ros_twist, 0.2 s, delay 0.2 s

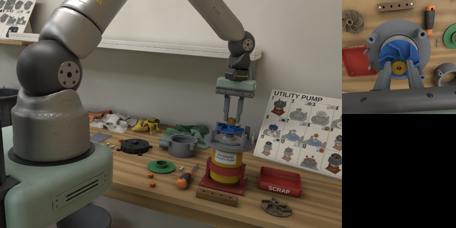R 525 -213 223, 0 0 -100, -17 99 0, 26. Base. Camera -325 -480 448, 84 48 -25, 51 -86 7

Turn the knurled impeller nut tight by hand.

twist: {linear: {x: 0.000, y: 0.000, z: 0.000}, angular: {x: 0.03, y: 0.01, z: -0.02}}
gripper: {position: 0.036}
cmd_vel: {linear: {x: 0.000, y: 0.000}, angular: {z: 0.00}}
